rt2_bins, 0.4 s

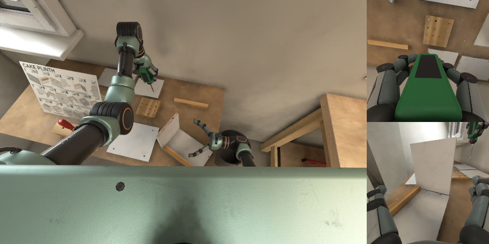R 367 -41 111, 16 99 0, 99 -16 0, 126, tips 0 -90 136, 12 89 137, -12 89 137. L 630 182 241, 1 -5 -100, 13 99 -5, 35, tips 0 26 145, 12 -27 146, -12 -26 146. Base. Camera 116 0 830, 42 0 -91, 1 -100 0

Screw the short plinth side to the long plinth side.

0 128 128 128 128 128 128 0 128 128 128 128 128 128 128 128 128 120 116 104 133 132 113 214 128 128 128 128 128 128 128 128 128 128 128 128
